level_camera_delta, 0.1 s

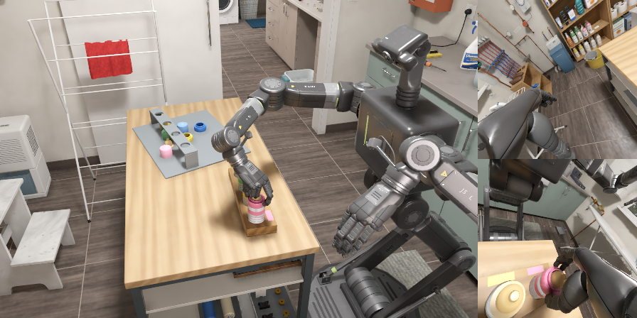R 43 826 1010, 0 100 0, 83 0 -56, 55, tips 15 12 124, 24 81 125, 5 83 125, -10 42 56, -22 42 51. L 255 634 635, 0 100 0, 89 0 45, 96, tips 15 12 123, 21 -106 124, 4 -106 125, -13 -107 122, -28 -104 102. Base. Camera 950, -1 55 83, 100 2 0

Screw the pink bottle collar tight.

R500502500500459500512t500491500i500508500m501509500r500498502l500500502 L500500500500500500500 B500500500
